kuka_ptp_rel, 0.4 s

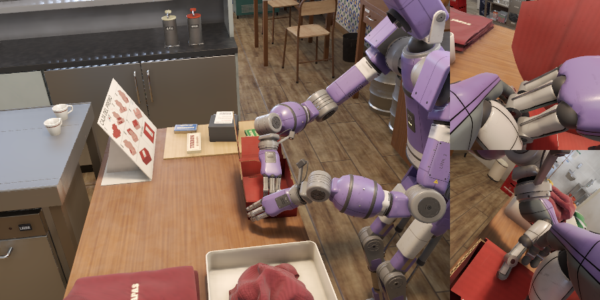R joints 64 7 -45 72 63 -69 -50, 518 84 905, 9 9 -99, 6 99 10, 63, tips 15 6 124, 20 82 126, 4 86 125, -12 84 121. L joints 31 22 -16 97 35 -51 54, 545 110 882, 17 -71 -68, -94 -33 11, 96, tips 16 10 123, 21 -106 124, 4 -106 125, -12 -107 122. Torso joints 486. Base. Camera 733 1217 1764, -5 -86 -52, -99 10 -6

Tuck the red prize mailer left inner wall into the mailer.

R: PTP_REL {A1 0.51, A2 -2.31, A3 -2.54, A4 -4.53, A5 -3.32, A6 1.16, A7 0.00}
R: GRIP(51.4)
R: SET_thumb({thumb_x 0.0, thumb_y 7.3, thumb_z 0.0})
R: SET_index({index_x -0.6, index_y 0.5, index_z 0.1})
R: SET_middle({middle_x 0.0, middle_y -7.4, middle_z 0.0})
R: SET_ring({ring_x 0.0, ring_y -1.2, ring_z 0.0})
L: PTP_REL {A1 0.01, A2 -0.03, A3 -0.01, A4 -0.01, A5 -0.05, A6 -0.03, A7 0.01}
